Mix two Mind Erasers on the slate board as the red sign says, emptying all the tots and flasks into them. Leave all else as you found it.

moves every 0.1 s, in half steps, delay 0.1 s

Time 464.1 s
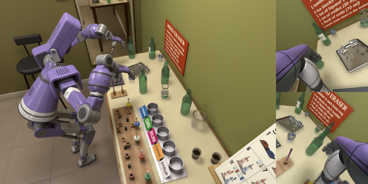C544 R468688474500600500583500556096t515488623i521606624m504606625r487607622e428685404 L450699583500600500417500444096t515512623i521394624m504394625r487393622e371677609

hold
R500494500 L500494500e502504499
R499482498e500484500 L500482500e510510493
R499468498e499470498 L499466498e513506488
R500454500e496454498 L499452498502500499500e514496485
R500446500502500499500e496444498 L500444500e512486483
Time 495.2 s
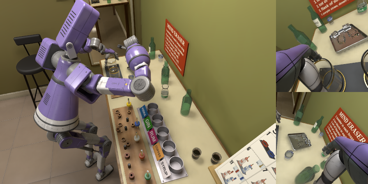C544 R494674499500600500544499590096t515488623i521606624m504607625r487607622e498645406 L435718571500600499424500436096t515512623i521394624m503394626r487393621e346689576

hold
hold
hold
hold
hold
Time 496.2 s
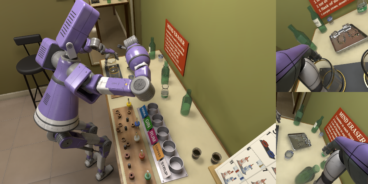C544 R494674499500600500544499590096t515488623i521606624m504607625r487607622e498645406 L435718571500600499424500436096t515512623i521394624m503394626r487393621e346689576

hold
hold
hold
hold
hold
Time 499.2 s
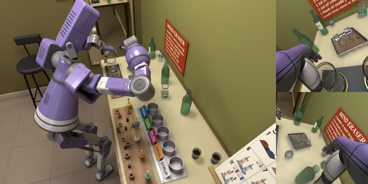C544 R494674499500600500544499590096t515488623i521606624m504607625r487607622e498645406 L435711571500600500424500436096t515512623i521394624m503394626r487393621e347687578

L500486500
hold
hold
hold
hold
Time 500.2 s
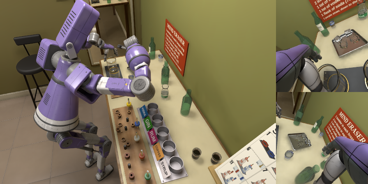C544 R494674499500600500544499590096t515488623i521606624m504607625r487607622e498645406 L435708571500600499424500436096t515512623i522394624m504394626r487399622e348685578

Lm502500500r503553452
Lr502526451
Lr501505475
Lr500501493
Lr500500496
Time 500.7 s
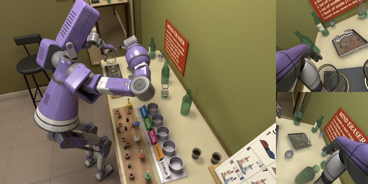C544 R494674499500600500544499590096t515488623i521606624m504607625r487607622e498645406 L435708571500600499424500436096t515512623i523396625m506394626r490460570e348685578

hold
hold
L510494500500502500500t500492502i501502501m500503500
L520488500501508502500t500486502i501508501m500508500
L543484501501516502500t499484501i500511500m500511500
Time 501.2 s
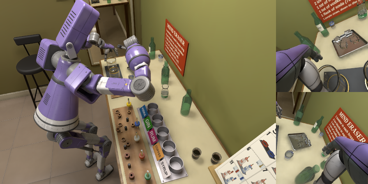C544 R493674499501600500544499590096t515488623i521606624m504607625r487607622e498645406 L437707571500600499423500436096t516508624i524398625m506395625r490460566e349685579

L563482501500522500500t499488500i500510500m500511500
L586482501500530500500t500490500i500509500m500512500
L597490503502536499500t500495500i500511500m500512500
L602506504500538497500i500498500m500503500
L601522502500538497500t500492500i500499500m500500499r500500499
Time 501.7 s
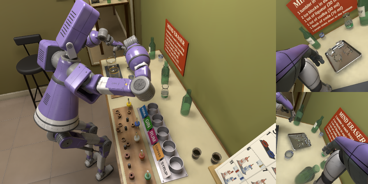C544 R494674499501600500544499590096t515488623i521606624m504607625r487607622e498645406 L456704572499600500409500458061t515490625i524416626m506414626r490460566e365685579

L596538501502536499500t500499500i500502500m500503500r500499500
L593550501502536499500t500498500i500506499m500505500r500500501
L577554500502532499500i500502499m500505500r500500501
L563552498500528497500t500501500m500501500
L542538499499520498500t500493499i500503500m500503499r500500499
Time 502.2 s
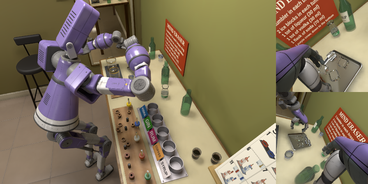C544 R494674499501600500544499590096t515488623i521606624m504607625r487607622e498645406 L479714572499600501401499488055t515487625i524416625m506418625r490460566e383688575

L523526500499512498500t500500499i500503500m500501500
L510512500t500497500i500503500m500503500
Lt500503500m500500501
Lr500500501
hold
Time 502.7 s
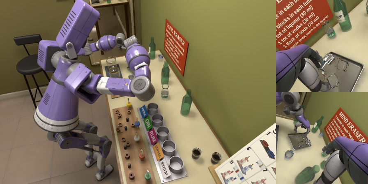C544 R494674499501600500544499590096t515488623i521606624m504607625r487607622e498645406 L484719572500600500400500496051t515485624i524419625m506420625r490460566e388689572

L498502501
L498508501500504500500
L498518501500508500500
L497536500501510502500
L499550498501510502500t500497500i500503500m500503499e492514496
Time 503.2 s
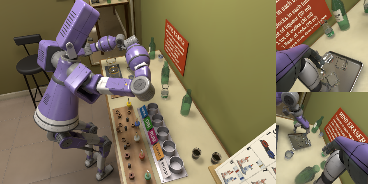C544 R494674499500600500544499590096t515488623i521606624m504607625r487607622e498645406 L484722572500600500400500499052t515487624i524419625m506420626r490460566e387690572

L499550498500506500500t500495500i500505500m500506499
L498540501i500505500m500505500
L500528500t500496500i500505500m500504500
L500520500t500496500i500504500m500504500
Li500504500m500505500
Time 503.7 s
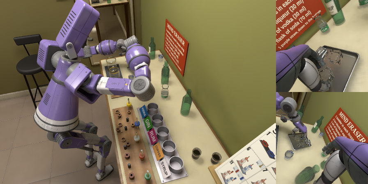C544 R494674499500600500544499590096t515488623i521606624m504607625r487607622e498645406 L483732572500600500400500503041t515481624i524426625m506426625r490460566e386694571

L500502500t500497500i500504500m500504500
Lt500496500i500504500m500504500
Li500504500m500505500
Lt500499500i500499500m501500500
Lt500494499i500502500m500502499r500500499
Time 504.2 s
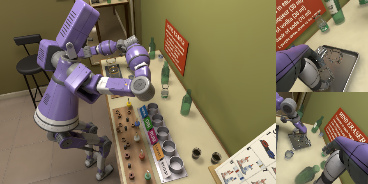C544 R494674499500600500544499590096t515488623i521606624m504607625r487607622e498645406 L483733572500600500400500503033t515479624i524431625m506431626r490460566e386694571

Lt501488498i499504499m500504498r500500497
Lt501486497i499507499m499507498
L500498500r500500497
L500490500t501486497i499508498m500508498r500500497
L497476500r500500497
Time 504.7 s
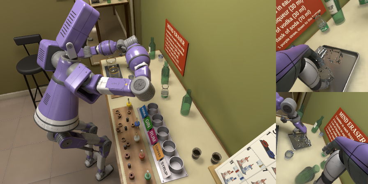C544 R494674499500600500544499590096t515488623i521606624m504607625r487607622e498645406 L483733572500600500400500503031t515477624i523430626m506431625r490460563e386694571

L488458501r500500497
L474442502500498500500r500499497
L454428505
L438418507500496500500r500499497
L428420507
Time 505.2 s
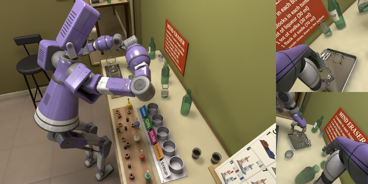C544 R494674499500600501544499590096t515488623i521606624m504607625r487607622e498645406 L476719572500600501400500502031t515477624i523431625m506431625r490459558e382690574

L420426507498496501500
L412440506498496501500r500499499e424470522
L400452502498496501500
L393470497498494501500
L394486494498494501500
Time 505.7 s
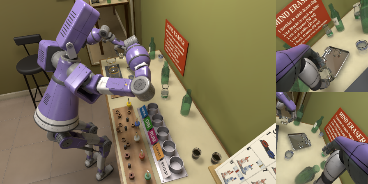C544 R494674499500600501544499590096t515488623i521606624m504607625r487607622e498645405 L453702574501600500400501497031t515477624i523431625m506432625r490458556e363683580

L409502495498494501500
L431514494498496501500
L458530497
L479540498498498501500
L494540499
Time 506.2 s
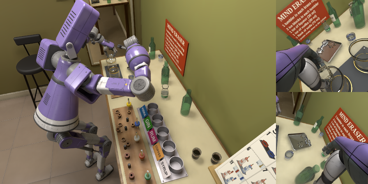C544 R494674499500600501544499590096t515488623i521606624m504607625r487607622e498645405 L435706572500600500400500494031t515477624i523431625m506432625r490457556e341681578

L500532500t501489498i500505499m500506498
L501518502t500496500i500502500m500502500
L500508500t500501500i500499500m500499500
Lt500501500i500499500m500499500
Lt500501500i500498500m500498500
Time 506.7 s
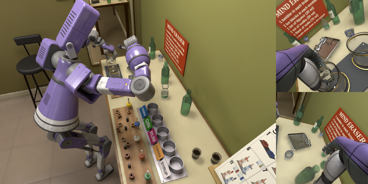C544 R494674499500600500544499590096t515488623i521606624m504607625r487607622e498645406 L435711572500600499400500493034t515479625i524430625m507430626r490457556e339683577

Lt500502500i500497500m500496500r500500501
Li500496500m500495500r500501505
Lr500501505
Lr500501505
Lr500501505
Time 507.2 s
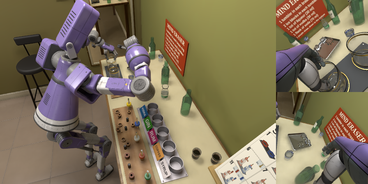C544 R494674499500600500544499590096t515488623i521606624m504607625r487607622e498645406 L435711572500600499400500493040t515481625i524426625m507426626r490459560e339683577

hold
hold
hold
hold
hold
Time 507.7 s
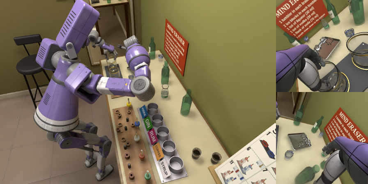C544 R494674499500600500544499590096t515488623i521606624m504607625r487607622e498645406 L435711572500600500400500493040t515481625i524426625m507426626r490459565e339683577

L502490499
L504478499500504500500t500502500i500498500m500498500
L519468496500512500500t500506500i500494500m500494500
L540464493500520500500i500494500r500500501
L563464488500530500500
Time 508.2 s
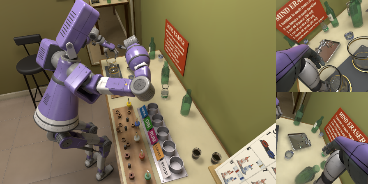C544 R493674499501600500544499590096t515488623i521606624m504607625r487607622e498645406 L437706572500600499400500498048t515484625i524422625m507421626r490459565e342682578

L581468482500538500500
L594478480502540499500
L602488479502540499500
L608500477502540499500
L609512476500540500500
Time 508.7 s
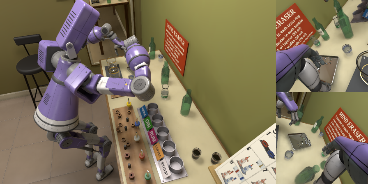C544 R494674499501600500544499590096t515488623i521606624m504607625r487607622e498645406 L461700567500600500405500532052t515487625i524419625m507419626r490459566e368683580

L602526476500538500500
L593536478502540499500
L582546479502540499500
L570554480502538499500
L552554483500536497500
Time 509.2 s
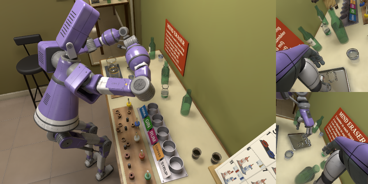C544 R494674499501600500544499590096t515488623i521606624m504607625r487607622e498645406 L485709561499600500423500564052t515487625i524419625m507419626r490459566e397681571

L533550491500530497500
L516540495502522499500
L508528497502514499500
hold
L500504500
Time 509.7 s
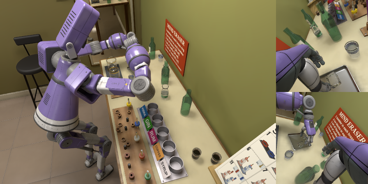C544 R494674499501600500544499590096t515488623i521606624m504607625r487607622e498645406 L492719558500600500439500579052t515487625i524419625m507419626r490459566e409681562

hold
hold
L498510501
L498520501
L498536501
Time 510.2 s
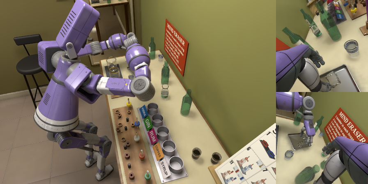C544 R494674499500600500544499590096t515488623i521606624m504607625r487607622e498645406 L492720559501600500439500579052t515487625i524419625m507419626r490459566e409682562

L498548501498500501500t500496500i500503500m500503500
L498550501t500493500i500505500m500506500e501512494
L500542500i500505500
L500530500t500495500i500505500m500506500
L500518500t500496500i500505500m500506500
